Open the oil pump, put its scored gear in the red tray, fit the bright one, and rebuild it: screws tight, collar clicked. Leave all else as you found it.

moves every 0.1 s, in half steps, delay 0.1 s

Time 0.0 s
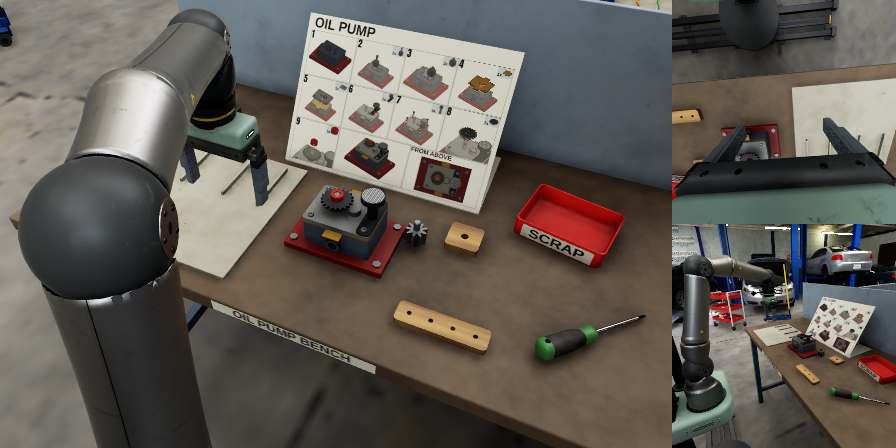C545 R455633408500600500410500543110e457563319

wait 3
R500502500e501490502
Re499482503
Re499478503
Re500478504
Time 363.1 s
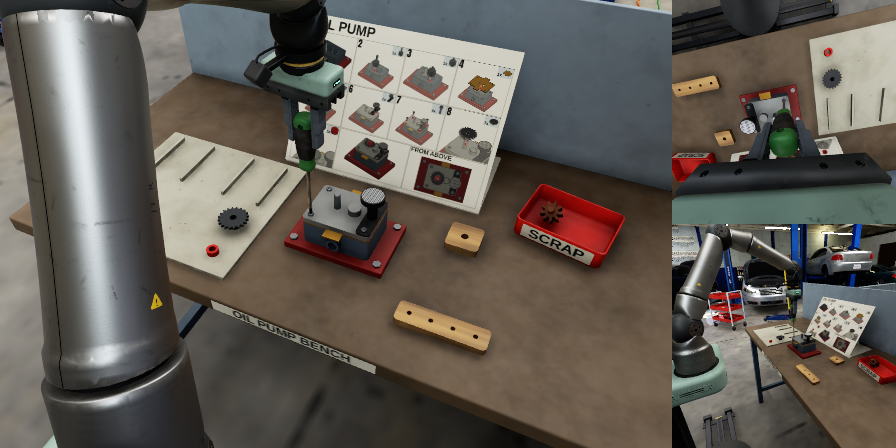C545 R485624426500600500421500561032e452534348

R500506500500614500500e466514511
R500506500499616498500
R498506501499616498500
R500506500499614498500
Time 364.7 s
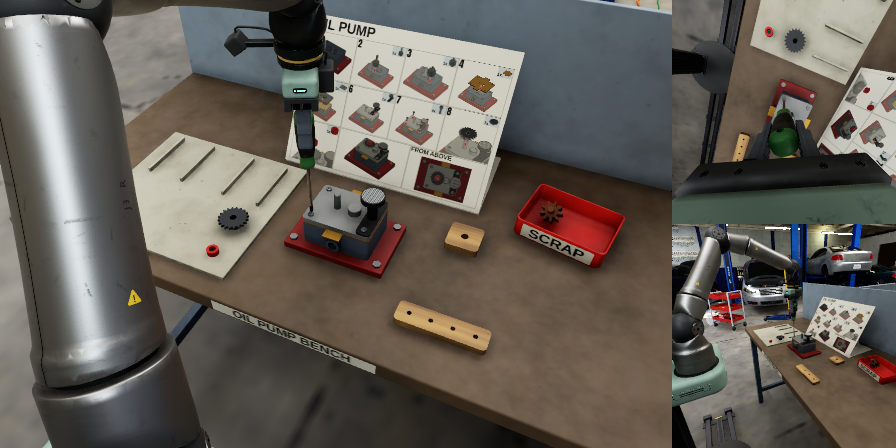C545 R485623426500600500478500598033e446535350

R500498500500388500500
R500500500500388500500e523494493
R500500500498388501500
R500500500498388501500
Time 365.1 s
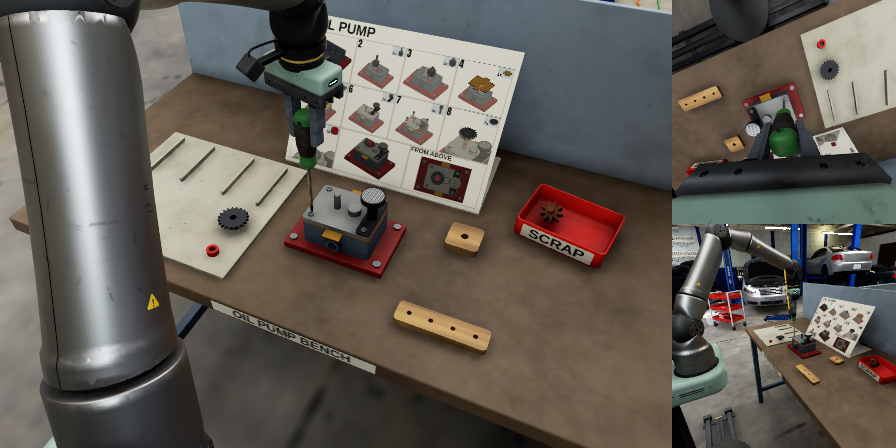C545 R485623426500600500417500556033e450534348

R502500499500388500500
R500500500500388500500
R500500500500388500500
R500500500500388500500
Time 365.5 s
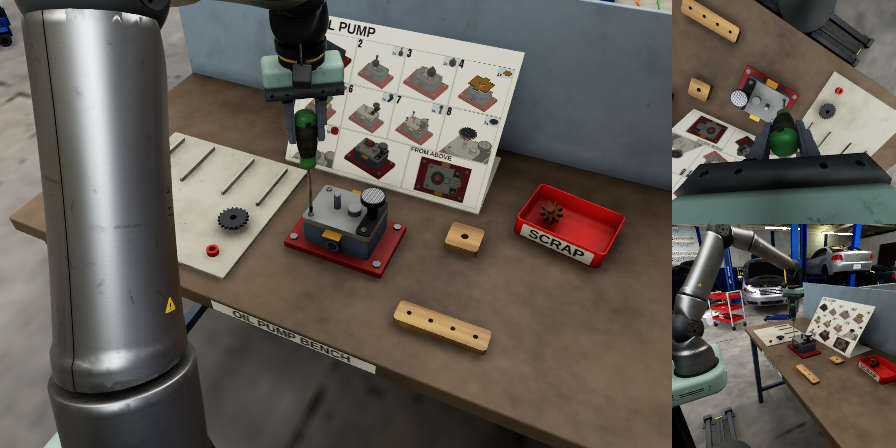C545 R485623426500600500403500474033e456532347

R500500500500388500500e517496495
R500500500500388500500
R501500502500388500500
R500498500500388500500
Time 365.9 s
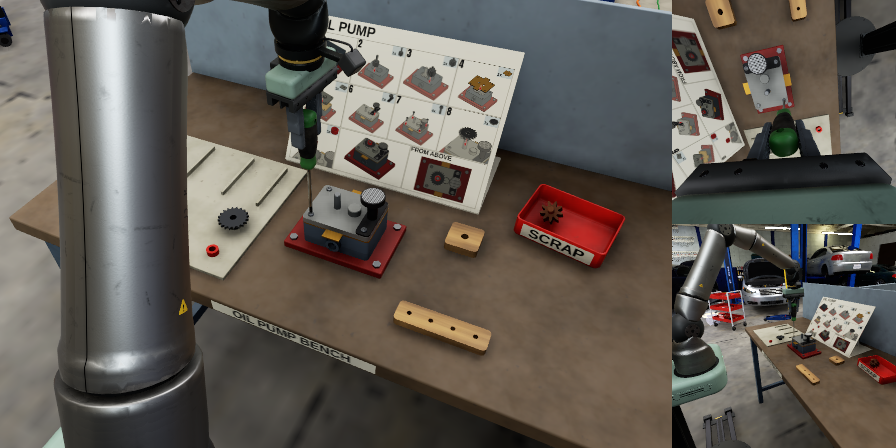C545 R485623426500600500456500410033e461532345

R500498500500388500500
R500500500500388500500
R500502500500396500500e514500497
R500508500500436500500
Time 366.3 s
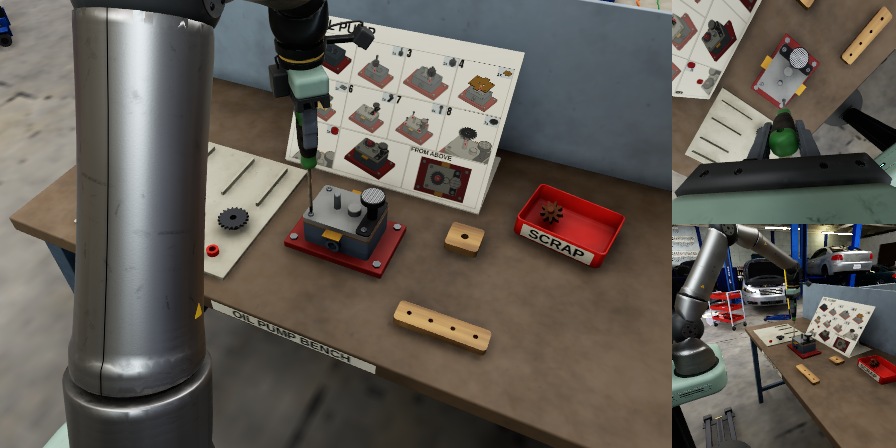C545 R485623426500600500538500408033e466531344

R498512501500478500500
R500510500
hold
hold
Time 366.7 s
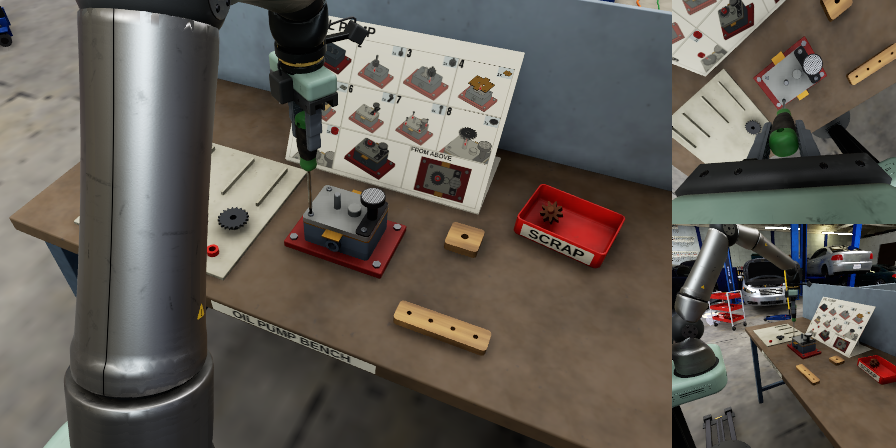C545 R485624426500600500555500417033e467532344

hold
R500506500500548500500
R502506499500596500500
R500506500500612500500
R500506500500614500500
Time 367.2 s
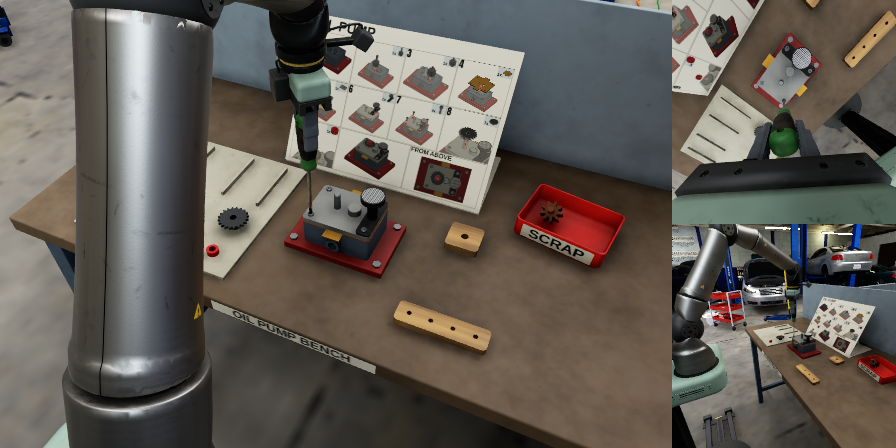C545 R485624426500600500523500403032e466532345

R500506500500614500500
R500506500500614500500e471504507
R500506500500616500500
R498506501499616498500
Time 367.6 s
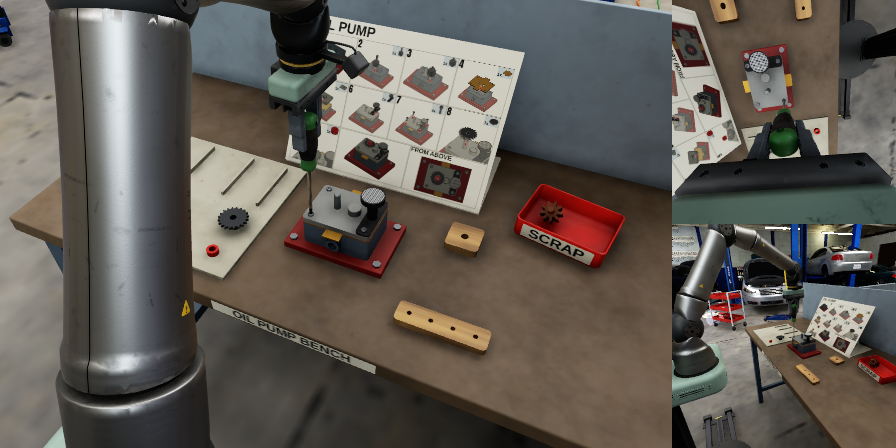C545 R485624426500600500442500418032e461532346

R500506500500614500500
R500506500502614499500
R500506500502616499500
R501506502499616498500e468508511
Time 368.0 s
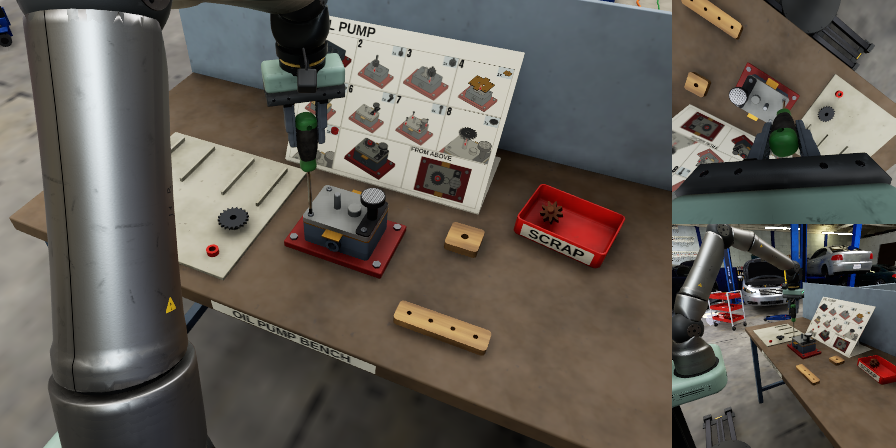C545 R485624426500600500400500490032e456533347

R501506502500614500500
R500506500499614498500
R500506500501616497500
R500506500499616498500e464514512
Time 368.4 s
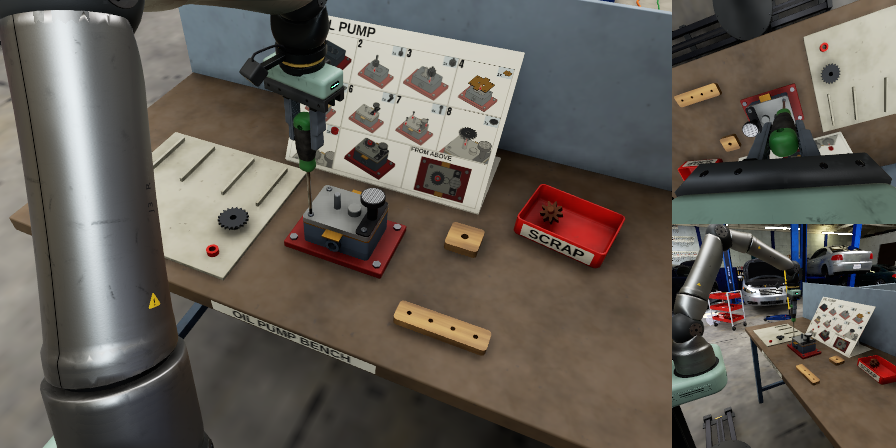C545 R485624426500600500427500569032e450534349

R501506502500614500500
R500506500499614498500
R500506500499614498500
R500506500499616498500e461520515
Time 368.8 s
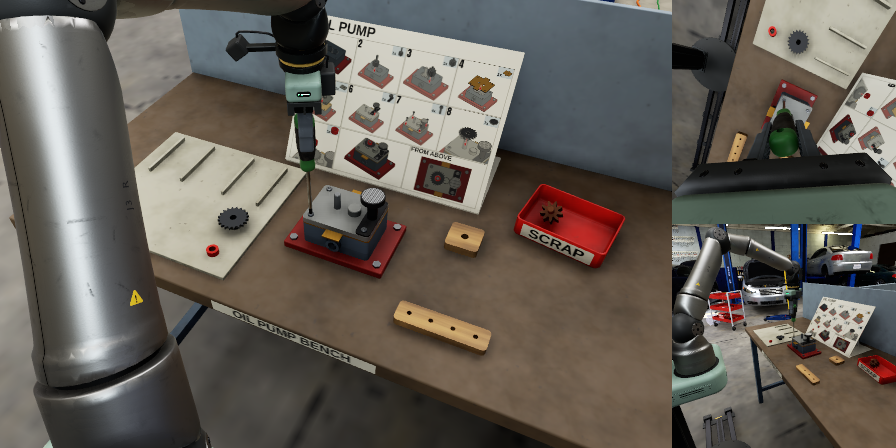C545 R485624426499600500505500600032e444537351

R500506500499616498500
R500504500499606498500
R500498500499566498500
R500490500499518498500
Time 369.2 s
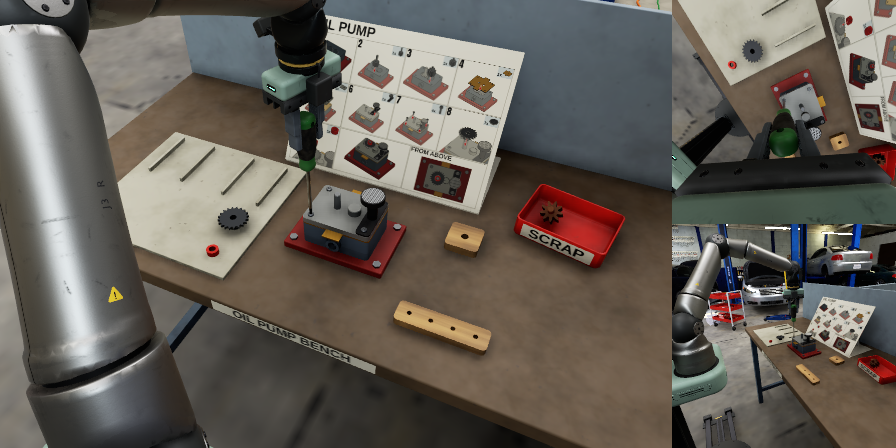C545 R485624426500600500577500564032e437541354

R500488500500458500500
R500494500500410500500e523484489
R502498499500392500500
R499500498500390500500
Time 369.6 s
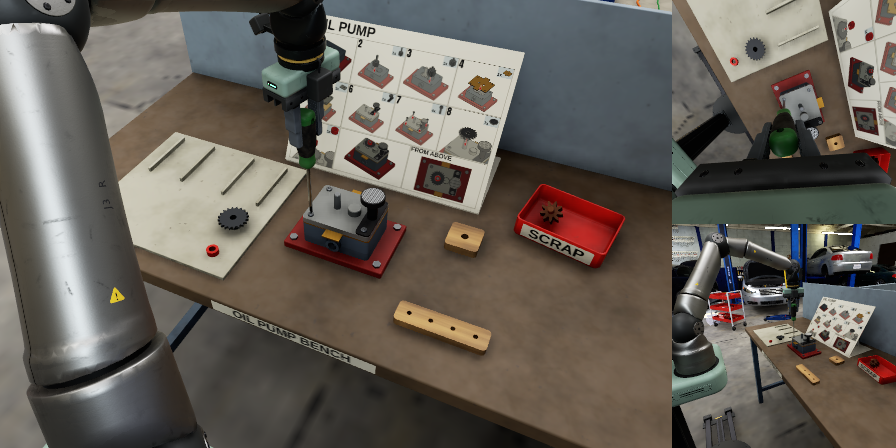C545 R485623426500600500559500581033e438539353

R500500500500388500500
R500500500500388500500
R500500500500388500500e525490492
R500498500500388500500
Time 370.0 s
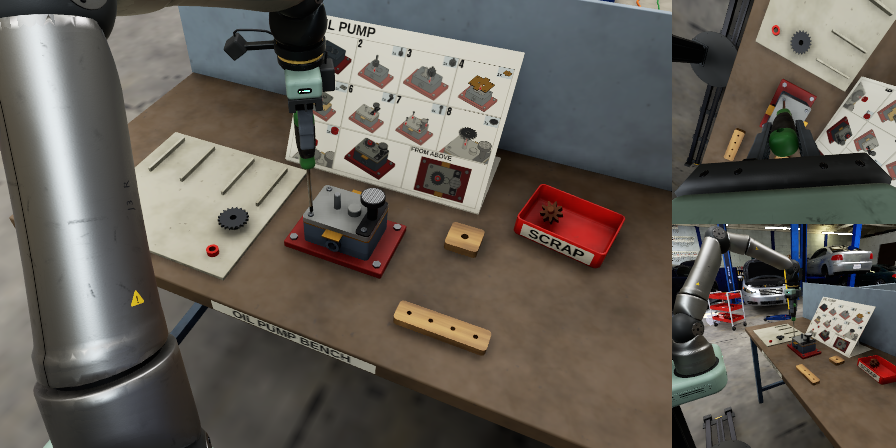C545 R485623426500600500478500598033e446535350

R500500500500388500500
R502500499500388500500
R501500497499388498500
R500500500499388498500
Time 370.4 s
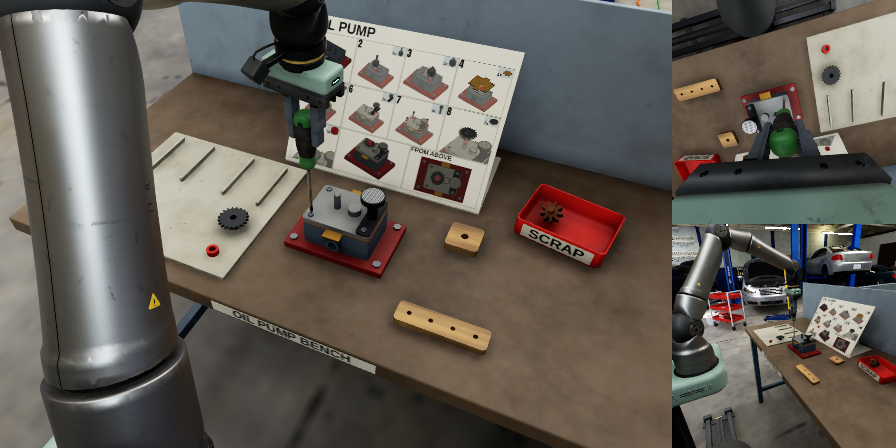C545 R485623426500600501412500547033e452533348

R500498500500388500500
R500500500498388501500e520498496
R500500500500388500500
R499500503500388500500
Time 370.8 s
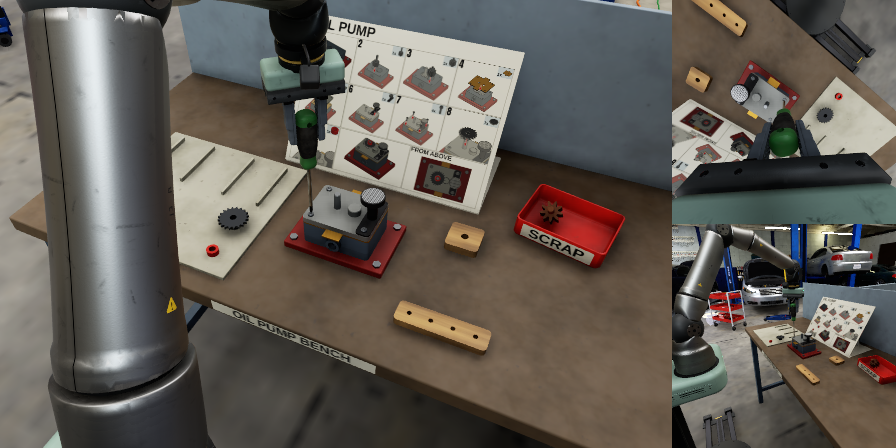C545 R485623426500600500407500464033e457532346

R502498499500388500500
R500500500500388500500
R500500500500388500500
R500500500500388500500e514498499
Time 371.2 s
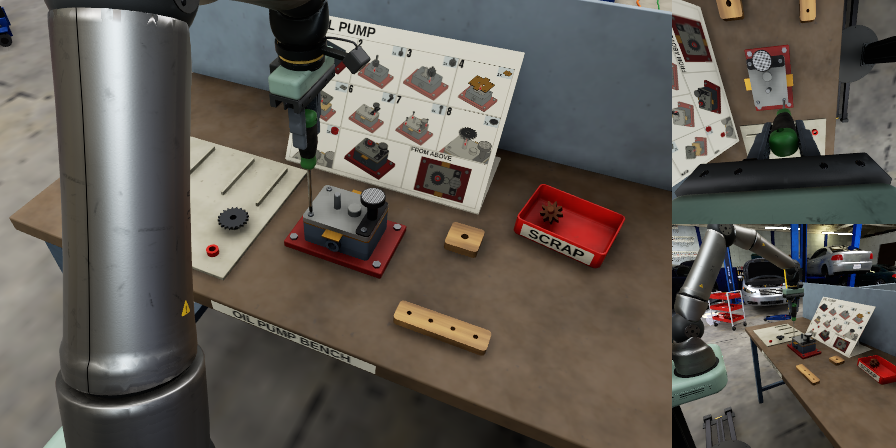C545 R485623426500600500466500406033e463531345

R500500500500388500500
R498502501500396500500
R501508502500436500500
R500512500500478500500
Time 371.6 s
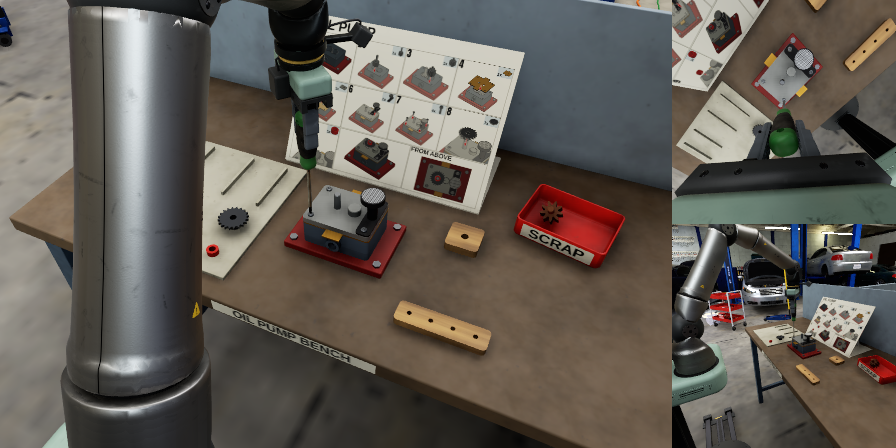C545 R485623426500600500547500412033e466531344

R500508500
hold
hold
R500506500500550500500
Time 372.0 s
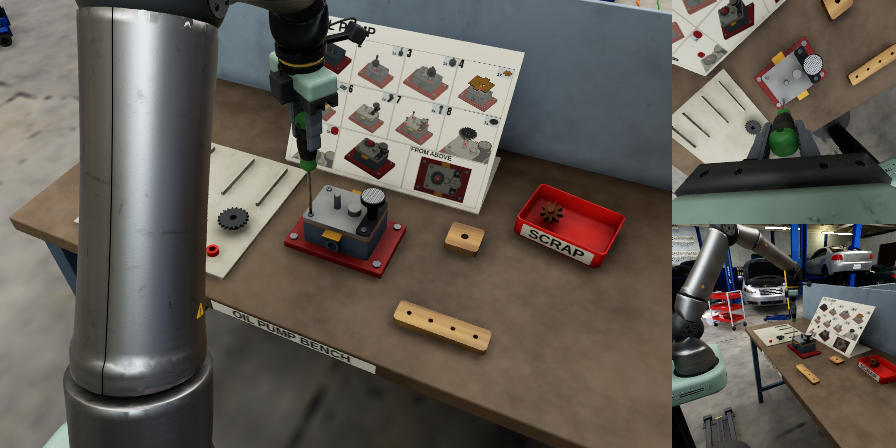C545 R485624426500600500555500417032e467531345

R500508500500598500500
R500508500500614500500
R500508500500616500500
R500508500500616500500e471504507
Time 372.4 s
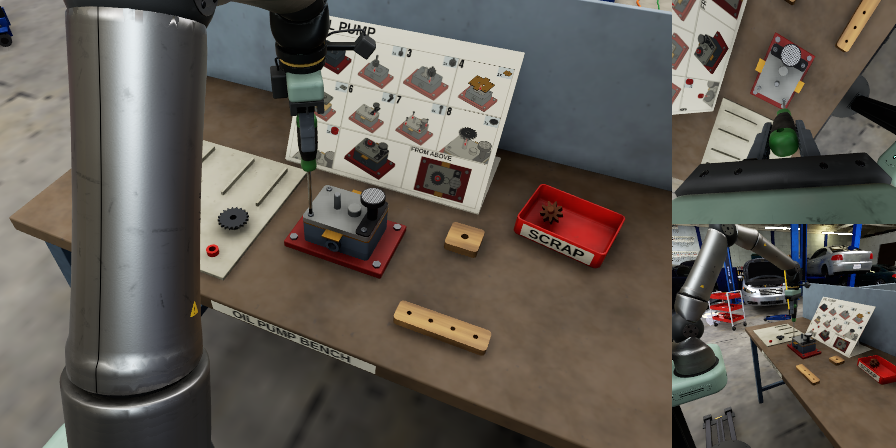C545 R485624426500600500502500400032e464532345

R500508500500616500500
R498508501499616498500
R500508500502618499500
R500508500502618499500
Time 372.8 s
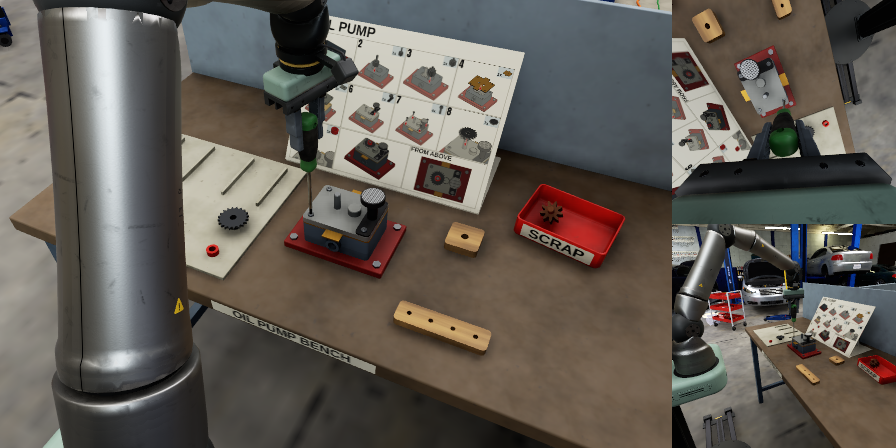C545 R485624426500600500418500443032e458532347

R500508500500616500500
R501508502500616500500e468510511
R500508500500616500500
R498508501499616498500
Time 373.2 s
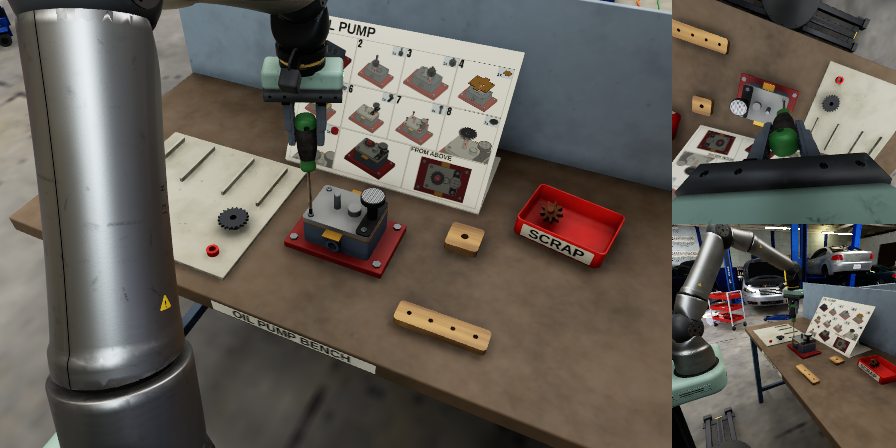C545 R485624426499600500401499515032e454533348

R498508501499618498500
R500510500499618498500
R500510500502616499500e464514512
R500510500500616500500
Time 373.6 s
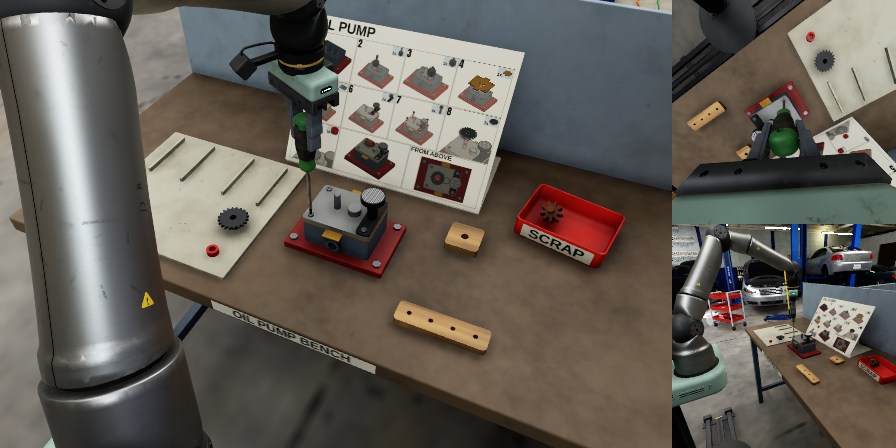C545 R485624426500600500457500590032e446536350

R501510502499618498500
R501510502499618498500
R500510500499618498500
R500510500499620498500e457526517
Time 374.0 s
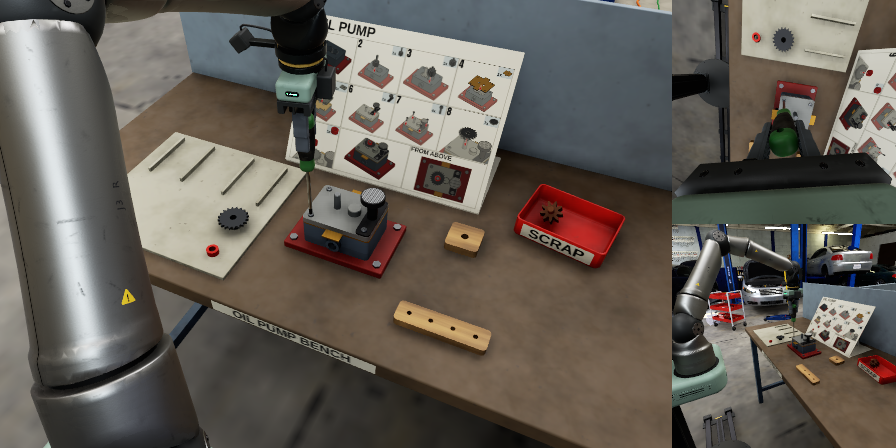C545 R485624426500600500530500595032e441538352

R500510500499616498500e458528519
R500510500499590498500e467522515
R500510500500562500500e478516511
R501500502500494500500
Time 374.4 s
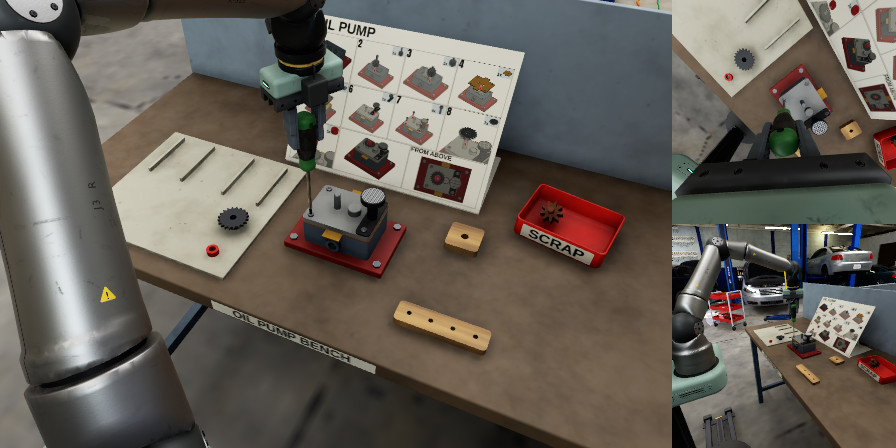C545 R485624426500600500587500549032e434543355

hold
hold
hold
hold
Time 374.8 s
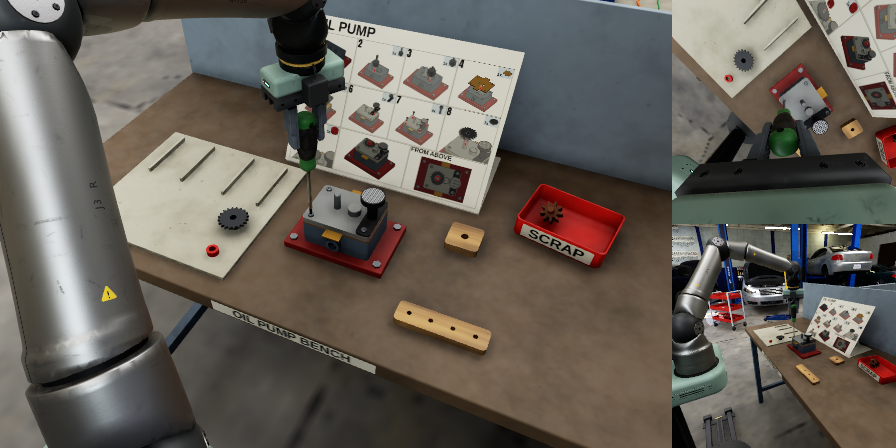C545 R485624427500600500586500552032e434542355

R500498500
R500494500
R500492500502508499500
R500494500500514500500
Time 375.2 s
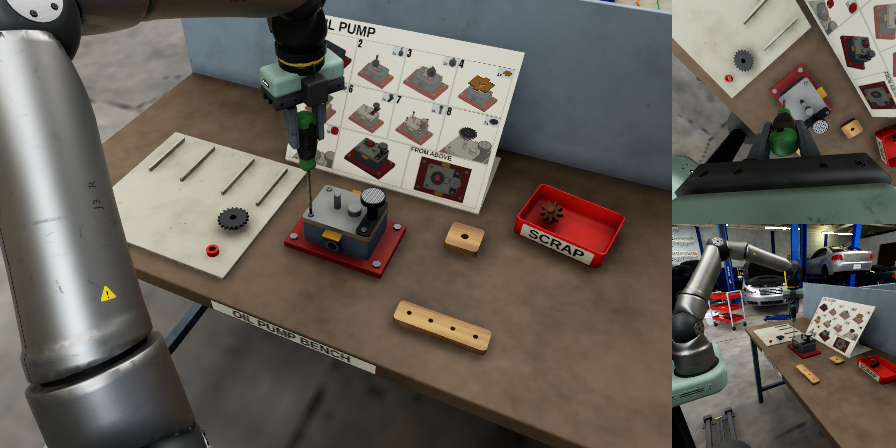C545 R485624427500600500586500551032e434542355

hold
hold
hold
hold
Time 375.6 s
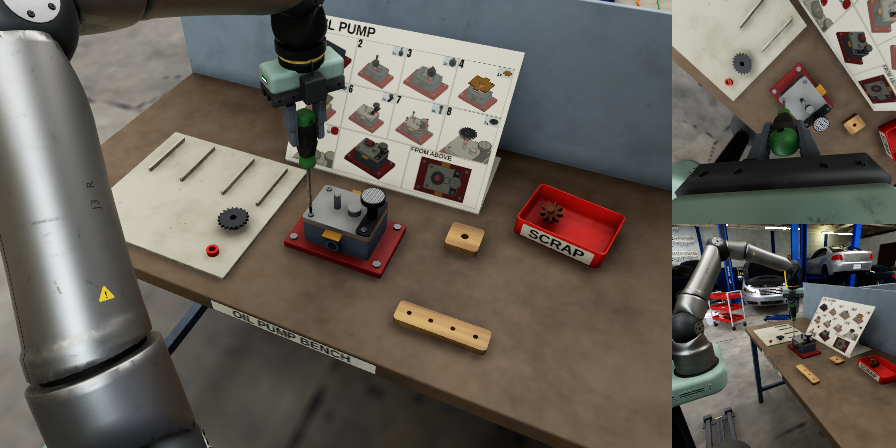C545 R485623427500600500589500546032e434542355

R498490501500454500500
R498480501500408500500
R501476502500392500500
R503478503500390500500
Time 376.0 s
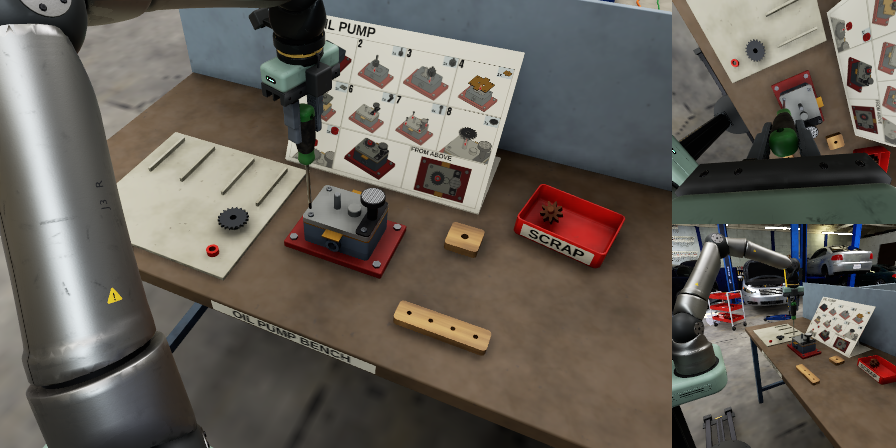C545 R485620427500600500560500580033e437540353

R509480505500390500500e532484489
R517480504500390500500e532490494
R522484506500390500500
R527486509500390500500
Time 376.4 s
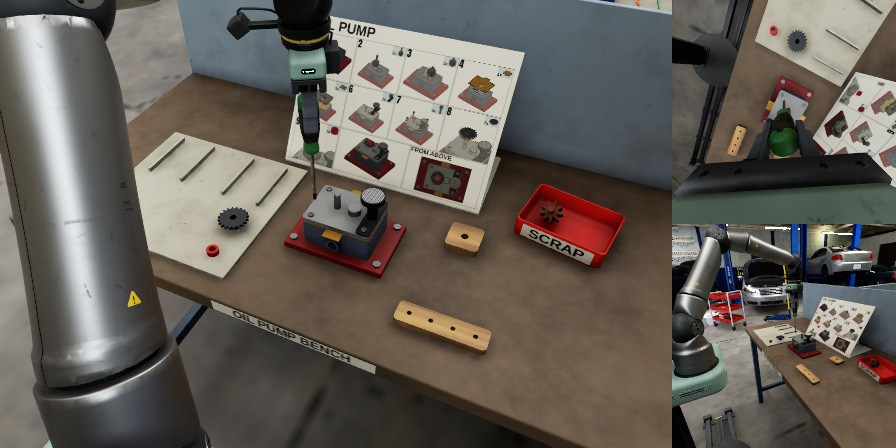C545 R487616428500600500480500598033e445536350

R533486508500390500500
R538488509500390500500
R540492508500390500500
R542494507500388500500e538504509
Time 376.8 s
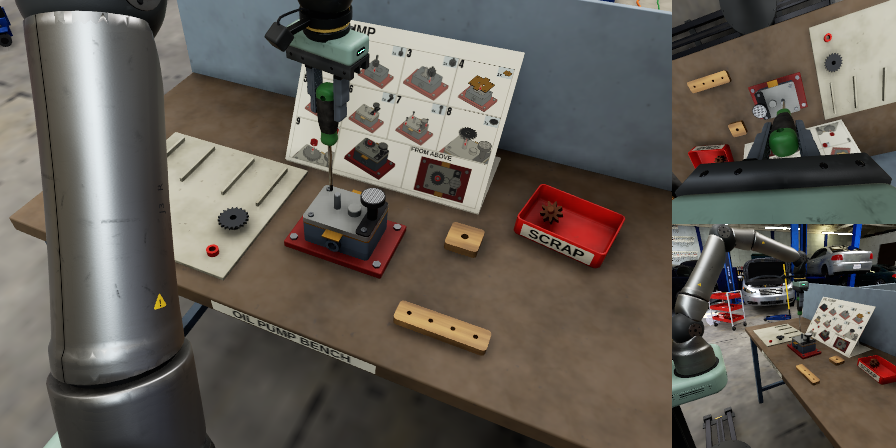C545 R496613430500600500409500541033e457535350

R543496507500388500500e536506509
R544500508500390500500
R544504508500390500500
R542506507500390500500
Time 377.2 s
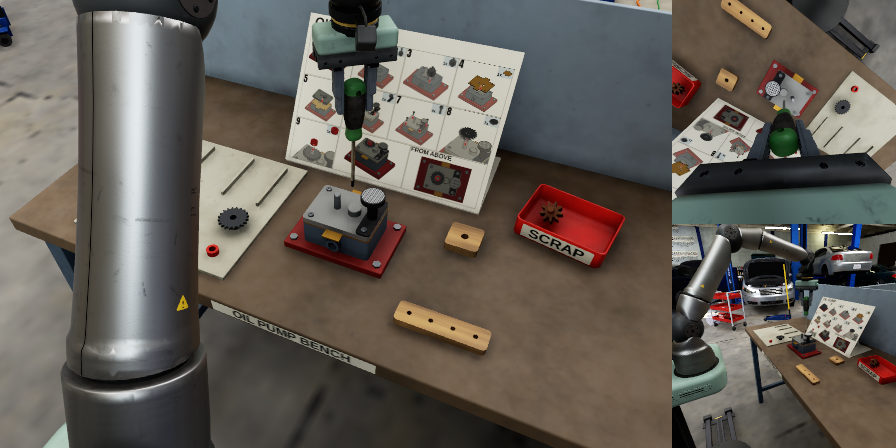C545 R504613431500600500405500469033e463536352

R538506504502390499500
R534510504502388499500
R529514503499388498500
R523516504499390498500e527508502
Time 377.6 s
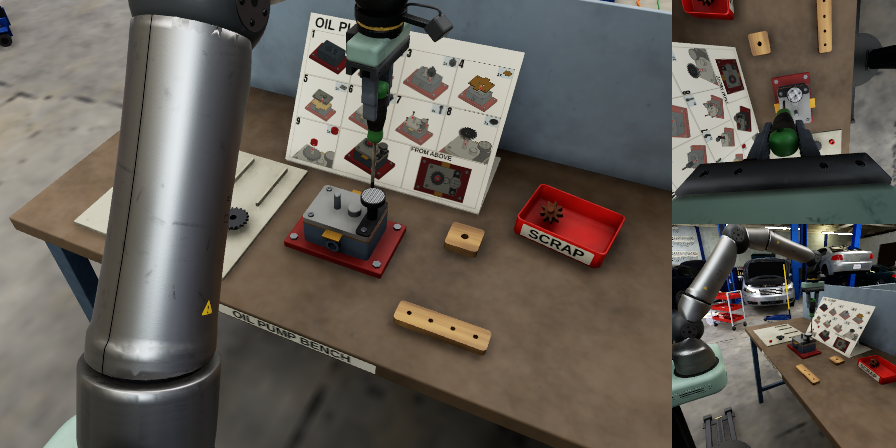C545 R513616432500600500470500405033e474538353

R515516500500390500500e523506499
R508518499500390500500e524502495
R504520500500390500500e524502495
R501520502500398500500e522502496
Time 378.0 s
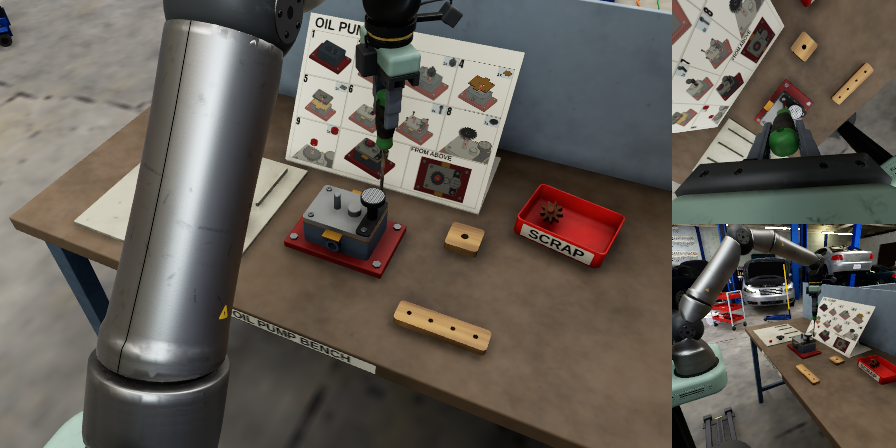C545 R515619432500600500542500409033e478539352

R500518500501436502500e513504499
R500516500e504502500
R498510501500496500500
hold
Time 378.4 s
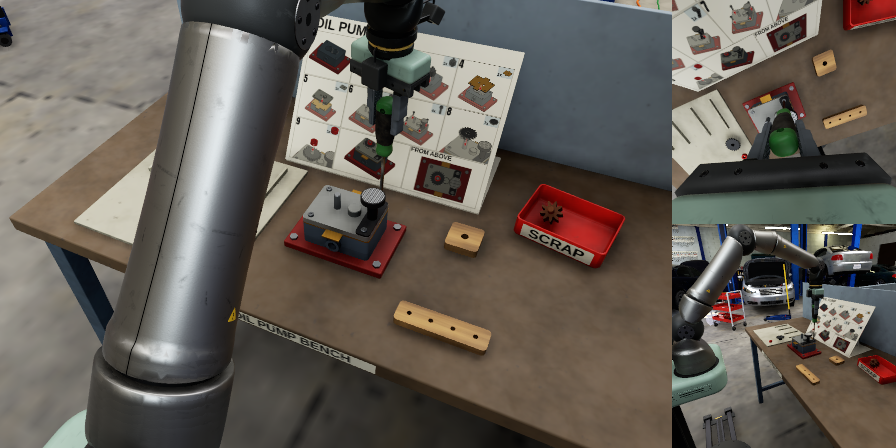C545 R516622432500600500573500432032e481540352

hold
hold
R500508500500550500500
R500508500500598500500
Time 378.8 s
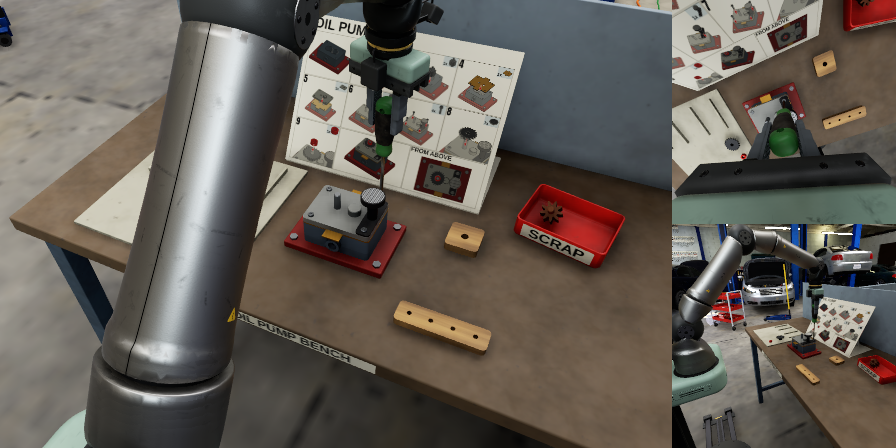C545 R515622432500600500571500429032e481540352

R500506500500612500500
R500506500500614500500
R500506500500616500500
R500506500500614500500e471504514
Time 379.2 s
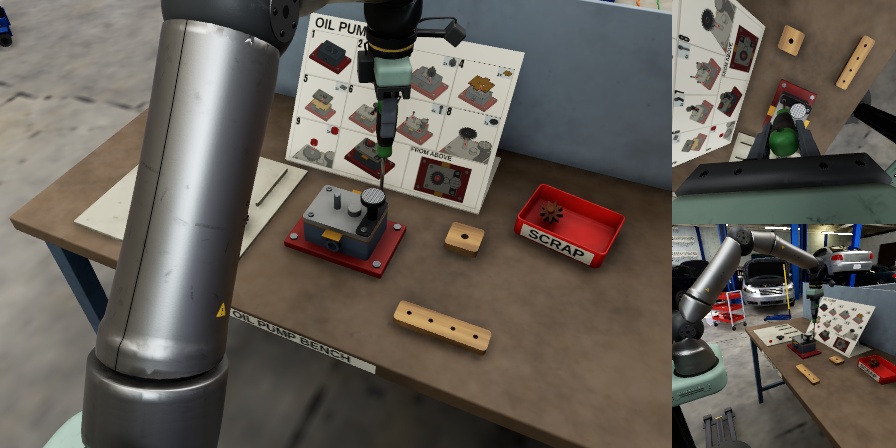C545 R516622432500600500494500400032e478540354

R500506500500614500500
R498506501500614500500
R498506501500614500500
R498506501500616500500
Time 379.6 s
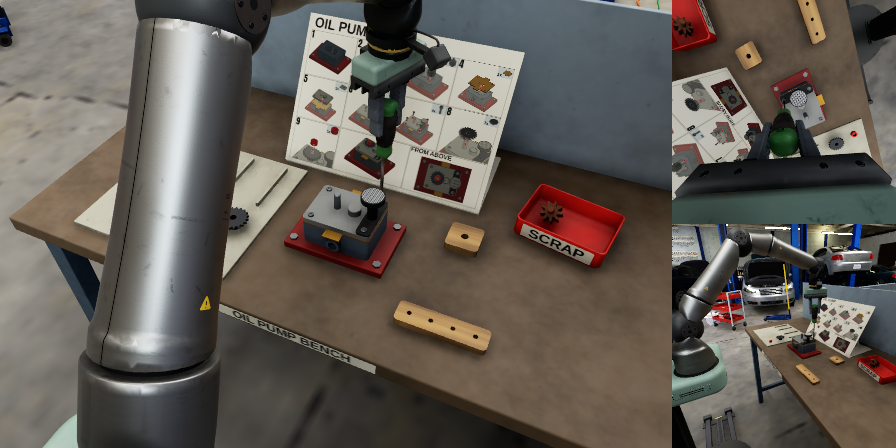C545 R515622432500600500415500447032e471541357

R498506501500616500500
R500506500500614500500e470512516
R500506500500614500500
R498506501500614500500
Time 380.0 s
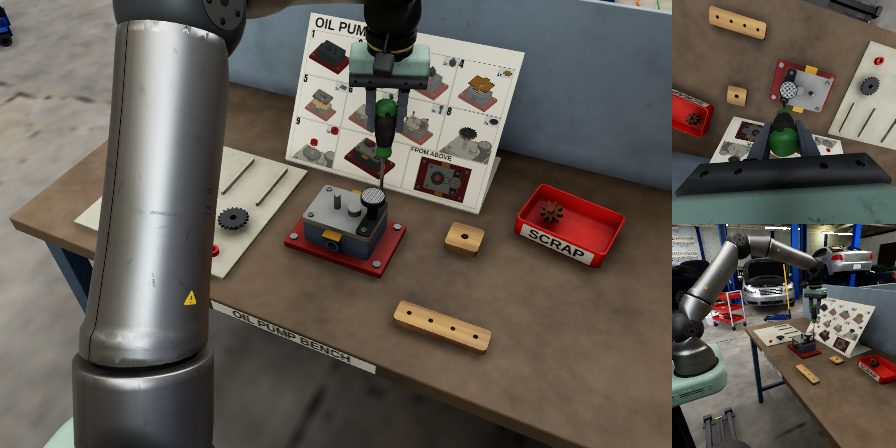C545 R515622432500600501402499520032e467542359

R498506501500616500500
R499506503500616500500
R499506503498614501500
R499506503500614500500e469520521
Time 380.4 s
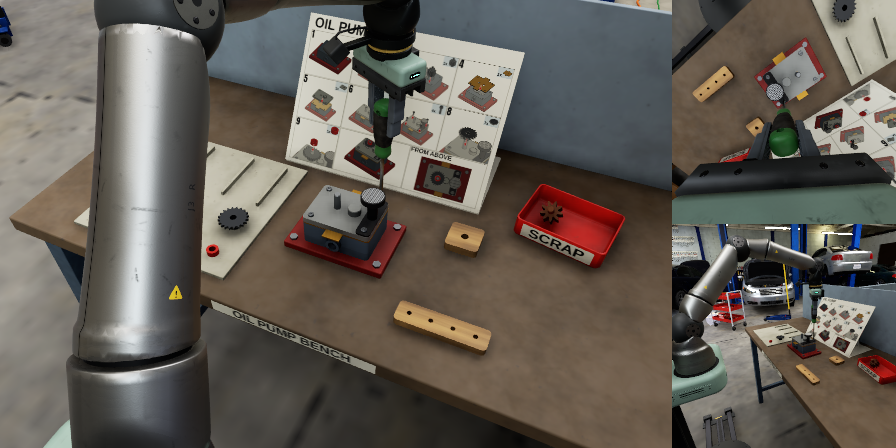C545 R515623432500600500451500587032e462544361

R498506501500614500500
R499506503499614498500
R501506502500614500500
R501506502500616500500
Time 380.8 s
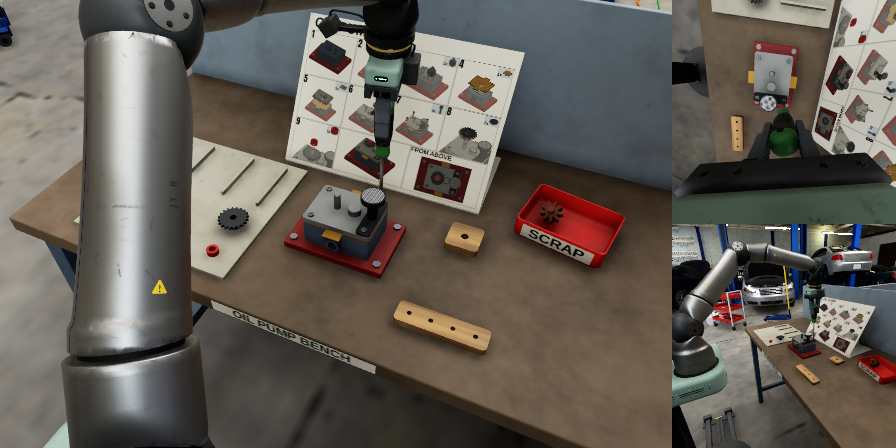C545 R515623432500600500544500590032e455549366

R500506500500616500500e473524519
R498504501499606498500
R498496501499566498500
R500490500500518500500
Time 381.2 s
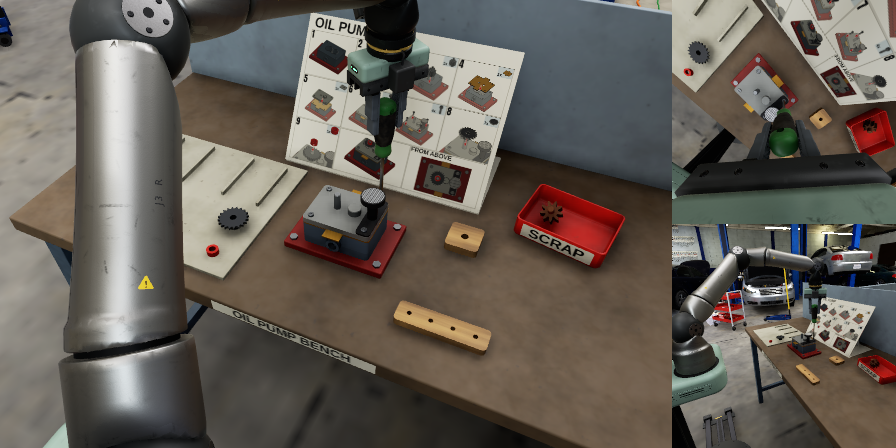C545 R515623432500600500590500543032e452552369

R500488500500458500500
R500494500500410500500
R500498500500392500500e519484488
R500500500500390500500
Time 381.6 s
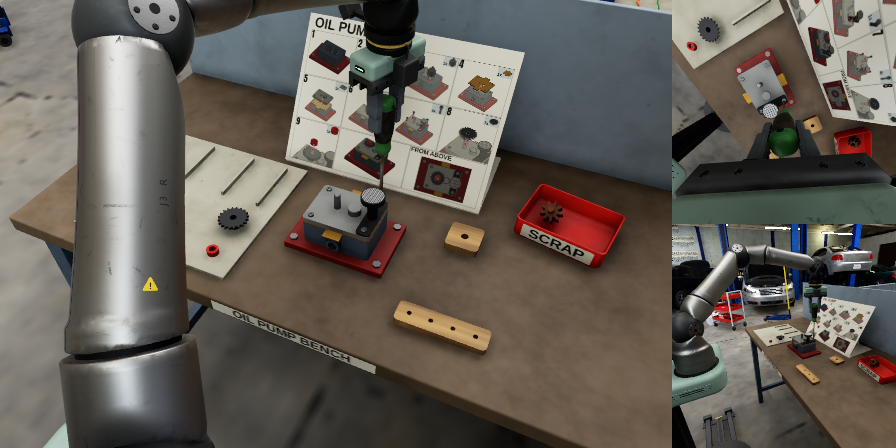C545 R515621432500600500566500575033e453550367

R499500498500388500500
R499498498500388500500
R500500500500388500500
R500500500500388500500
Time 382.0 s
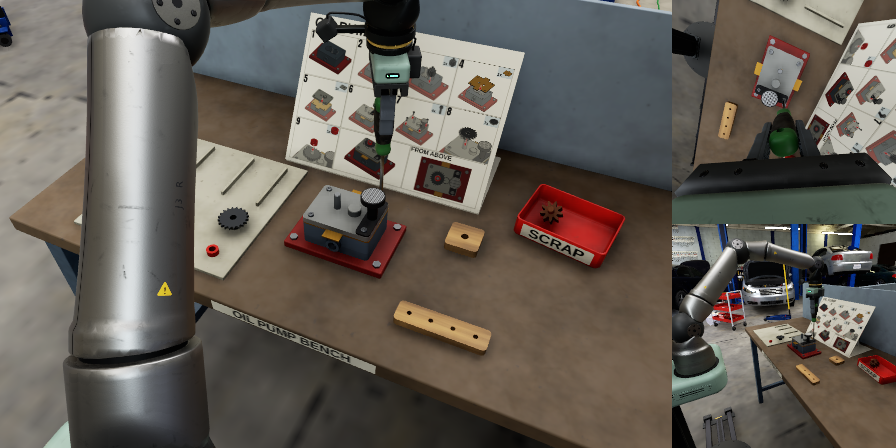C545 R515621432500600500487500599033e458546364

R500500500500388500500e519488488
R501500497500388500500
R500500500499388498500
R502498499500388500500
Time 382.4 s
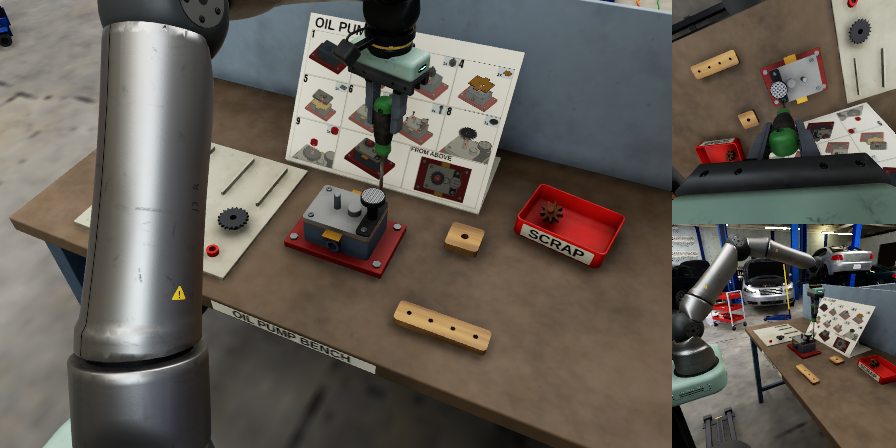C545 R515621432500600500416500555033e463544361

R500500500500388500500
R500500500500388500500e520494490
R500498500500388500500
R501500502500388500500
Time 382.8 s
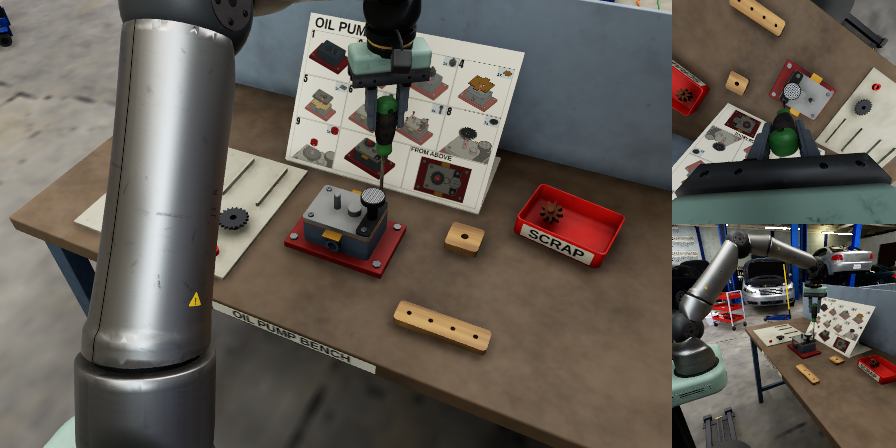C545 R515621432500600500404500473033e468541358

R503500501500388500500
R500500500500388500500
R500500500500388500500
R500500500500388500500e516496492
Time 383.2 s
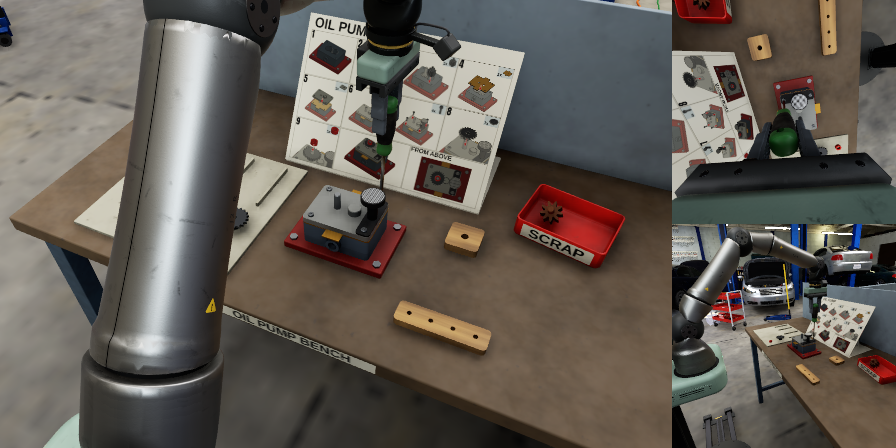C545 R515621432500600500458500409033e474540355

R500500500500388500500
R498502501500396500500
R502508499500436500500
R500512500500478500500
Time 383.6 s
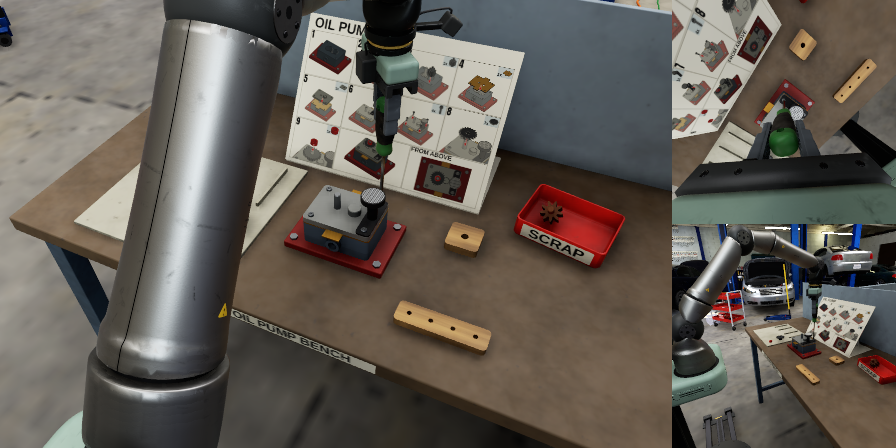C545 R516622432500600500534500406033e478540353

R498510501
R500506500500500500500
hold
hold
